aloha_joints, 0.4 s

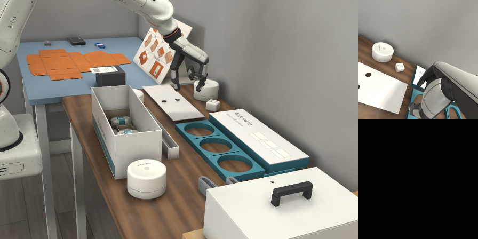R joints -12 23 95 -33 38 29, 727 111 146, -5 0 -100, 98 -18 -5, 35, tips 21 27 176, 22 106 178, 9 62 105, -14 57 94, -30 55 85. Torso joints 472. Base. Camera 119 -1203 655, 37 84 -41, 92 -38 5
[-0.204, 0.406, 1.653, -0.583, 0.657, 0.512, 0.26, 0.021, 0.027, 0.176, 0.022, 0.106, 0.178, 0.009, 0.062, 0.105, -0.014, 0.057, 0.094, -0.030, 0.055, 0.085, 0.472, 0.000, 0.000, 0.000]

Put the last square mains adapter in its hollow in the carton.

[-0.164, 0.579, 1.430, -0.133, 0.589, -0.165, 0.26, 0.021, 0.027, 0.176, 0.021, 0.106, 0.178, 0.009, 0.062, 0.105, -0.014, 0.056, 0.093, -0.030, 0.055, 0.085, 0.472, 0.000, 0.000, 0.000]
